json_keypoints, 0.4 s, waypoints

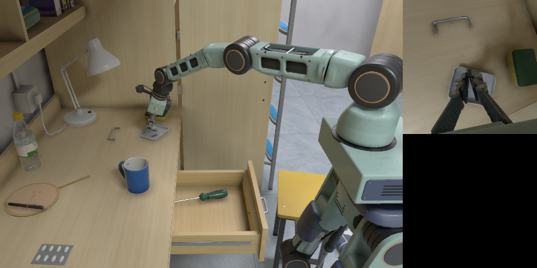R 645 -517 173, 33 -27 -91, -5 -96 27, 9. Camera 442 744 868, -1 -87 -50, -100 1 0
{"arm": {"points": [605.5, -484.5, 282.1, 645.5, -502.9, 169.5, 644.0, -530.9, 177.3]}}

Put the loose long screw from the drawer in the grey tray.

{"arm": {"points": [604.6, -484.1, 278.6, 645.8, -498.6, 165.1, 643.7, -536.1, 175.9]}}
